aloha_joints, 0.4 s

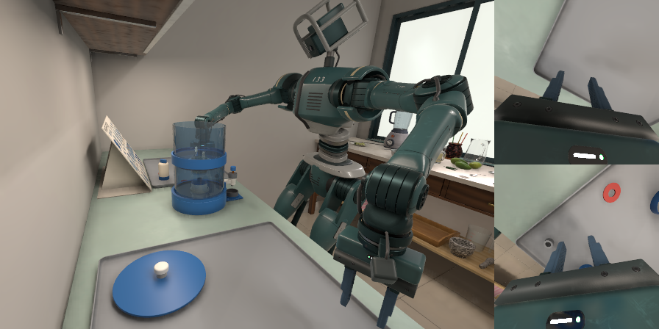R joints 68 51 -87 92 -105 76 -30, 474 -273 60, 0 0 -100, 95 -30 0, 42. L joints 90 70 -122 56 -70 64 6, 429 617 84, 1 -1 -100, 42 -91 1, 46. Torso joints 431. Base. Camera 746 813 407, -41 -87 -28, -91 41 6
[1.577, 1.215, -2.132, 0.971, -1.223, 1.115, 0.104, 0.42, 1.179, 0.882, -1.522, 1.599, -1.829, 1.323, -0.524, 0.38, 0.431, 0.000, 0.000, 0.000]

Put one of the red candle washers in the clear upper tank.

[1.576, 1.214, -2.132, 0.968, -1.222, 1.115, 0.103, 0.42, 1.180, 0.883, -1.522, 1.600, -1.830, 1.323, -0.523, 0.38, 0.431, 0.009, -0.056, 0.142]
